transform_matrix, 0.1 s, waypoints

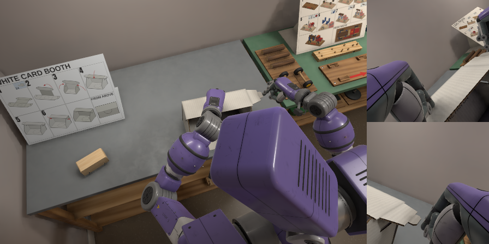R 511 -279 149, 42 32 -85, 90 -4 43, 0, tips 21 44 80, 18 48 124, 6 44 74, -10 40 66. L 540 -74 169, 38 -27 -88, -73 50 -47, 0, tips 21 -44 80, 18 -48 125, 6 -43 75, -10 -40 66. Base. Camera 97 249 960, 46 -18 -87, -40 -92 -1
right matrix: -0.103 0.901 0.421 0.511 0.946 -0.043 0.322 -0.279 0.308 0.431 -0.848 0.149; gripper: 0.000; thumb: 0.021 0.044 0.080; index: 0.018 0.048 0.124; middle: 0.006 0.044 0.074; ring: -0.010 0.040 0.066
left matrix: -0.571 -0.726 0.384 0.540 -0.821 0.503 -0.270 -0.074 0.003 -0.469 -0.883 0.169; gripper: 0.000; thumb: 0.021 -0.044 0.080; index: 0.018 -0.048 0.125; middle: 0.006 -0.043 0.075; ring: -0.010 -0.040 0.066
base: 0.000 0.000 0.000

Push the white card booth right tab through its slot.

right matrix: -0.101 0.900 0.424 0.511 0.945 -0.046 0.323 -0.279 0.310 0.434 -0.846 0.143; index: 0.018 0.048 0.125
left matrix: -0.571 -0.725 0.384 0.540 -0.821 0.502 -0.273 -0.074 0.005 -0.471 -0.882 0.155; thumb: 0.021 -0.045 0.080; index: 0.017 -0.048 0.124; middle: 0.006 -0.044 0.075
